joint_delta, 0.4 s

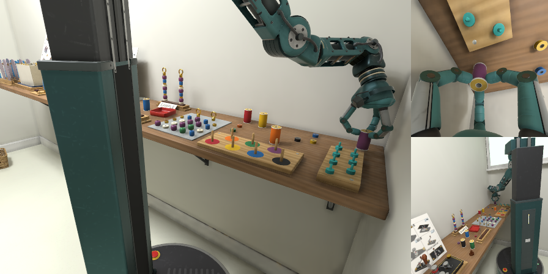R joints -18 40 51 -40 -95 -77, 596 93 55, 11 1 -99, -9 100 0, 27, tips 0 -23 135, 18 10 136, -18 11 136. Torso joints 715. Base. Camera 119 -526 278, 1 93 -36, 100 0 3

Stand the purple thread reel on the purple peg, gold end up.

R487393821476392278485t500507497i488493493m511494493 B500500500
